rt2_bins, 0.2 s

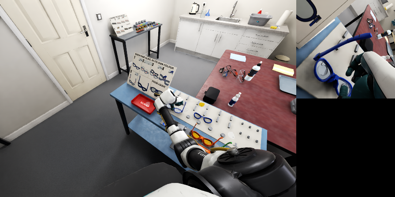R 473 -430 42, -18 -14 -97, 53 -85 2, 12, tips 17 27 106, 18 64 107, 7 43 73, -10 40 66, -21 39 59. Base. Head -23 47. Camera 65 -35 714, 63 -26 -73, -39 -92 0

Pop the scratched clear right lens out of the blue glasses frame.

0 123 125 127 122 139 126 218 128 128 128 128 129 128 128 128 128 128 128 128 128 128 128 128 128 128 128 128
